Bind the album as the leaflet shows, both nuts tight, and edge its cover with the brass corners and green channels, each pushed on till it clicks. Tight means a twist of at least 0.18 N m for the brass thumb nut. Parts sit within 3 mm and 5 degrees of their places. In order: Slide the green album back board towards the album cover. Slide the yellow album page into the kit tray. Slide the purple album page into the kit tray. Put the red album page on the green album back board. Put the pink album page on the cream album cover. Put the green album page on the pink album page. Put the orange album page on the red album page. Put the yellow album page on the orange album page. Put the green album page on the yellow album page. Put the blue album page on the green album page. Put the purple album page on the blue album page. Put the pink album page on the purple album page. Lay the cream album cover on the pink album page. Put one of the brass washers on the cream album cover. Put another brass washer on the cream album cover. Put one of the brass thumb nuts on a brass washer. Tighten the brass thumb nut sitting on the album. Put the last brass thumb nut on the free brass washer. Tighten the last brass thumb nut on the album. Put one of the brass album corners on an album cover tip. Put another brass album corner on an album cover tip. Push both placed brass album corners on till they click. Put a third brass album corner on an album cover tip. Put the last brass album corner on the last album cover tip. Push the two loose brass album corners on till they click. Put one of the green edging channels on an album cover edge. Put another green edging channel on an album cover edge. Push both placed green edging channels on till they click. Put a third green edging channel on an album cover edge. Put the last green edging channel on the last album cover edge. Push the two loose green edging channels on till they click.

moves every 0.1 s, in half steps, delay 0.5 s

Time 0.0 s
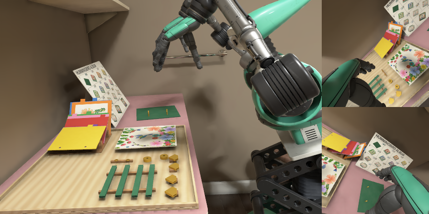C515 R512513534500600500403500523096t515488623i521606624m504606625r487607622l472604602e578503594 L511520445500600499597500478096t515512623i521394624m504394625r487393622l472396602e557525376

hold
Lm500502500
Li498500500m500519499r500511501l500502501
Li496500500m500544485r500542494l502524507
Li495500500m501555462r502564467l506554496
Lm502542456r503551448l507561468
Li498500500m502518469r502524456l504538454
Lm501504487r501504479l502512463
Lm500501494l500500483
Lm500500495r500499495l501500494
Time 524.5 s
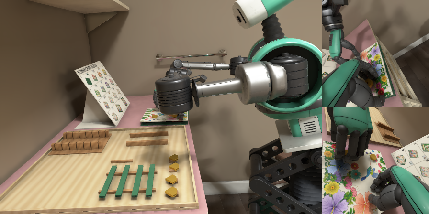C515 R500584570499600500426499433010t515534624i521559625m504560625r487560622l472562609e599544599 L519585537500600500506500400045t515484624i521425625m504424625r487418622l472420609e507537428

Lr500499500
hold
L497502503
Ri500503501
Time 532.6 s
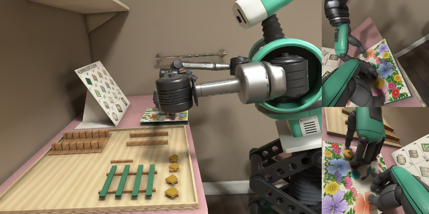C515 R500584570499600500426499433010t515534624i521559625m504560625r487560622l472562609e599544599 L509585540500600500506500400047t515484624i521423625m504423625r487422621l472420609e507537431

L539504502i500509500m501503500
L539506502
L528506511i500501500m501509499
L513506525i500498500m501507499r502506500
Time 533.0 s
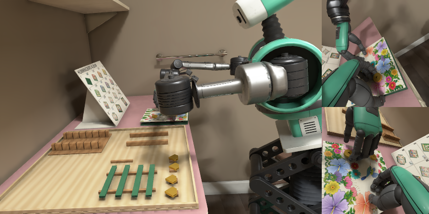C515 R500584570499600500426499433010t515535624i521560625m504560625r487560622l472562609e599544599 L510585536500600501506501400051t515484624i521416625m504421625r487421621l472420609e506537426

L482504530m500501500r502507500e502494528
L448502519r501504500
L437502499m500498500r500501500
Ri500502501 L453504475r499499500
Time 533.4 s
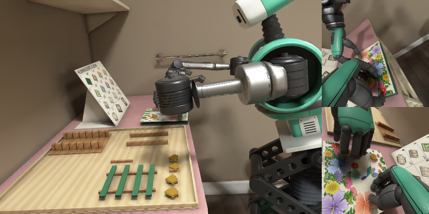C515 R500584570499600500426499433010t515535624i521560625m504560625r487560622l472562609e599544599 L518585536500600501506501400047t515484624i521425625m504421626r486416622l472420609e507537428

Rt499493501 L482504471m500499500
L509504486
L524504497
L533504502i500509500
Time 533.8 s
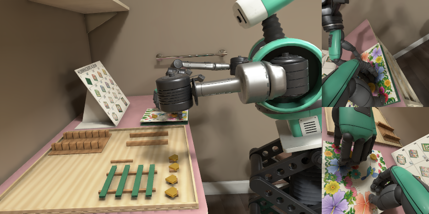C515 R500584570499600500426499433010t515535624i521560625m504560625r487560622l472562609e599544599 L513585540500600500506500400046t515484624i521423625m504423625r488423622l472420609e507537430

Ri500503502 L539504502i500509500
Rt499495502 L541504502i500507499m501507499
L530506512i500501500m501510499e500494513
Ri500505501 L515506526i500498500m501508499r502506499
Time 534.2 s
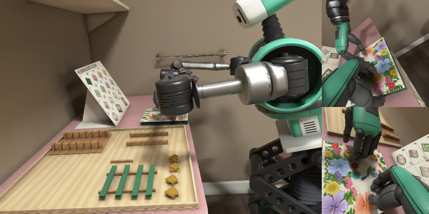C515 R500584570499600500426499433010t515534624i521559625m504560625r487560622l472562609e599544599 L511585536500600501506501400051t515484624i521416626m504421625r487422622l472420609e507538426

L484504531m500502500r502507499
Rt499495501i500505501 L450502520i500498500m500498500
L437502499r500501500
Ri500504501 L451504474r500499500
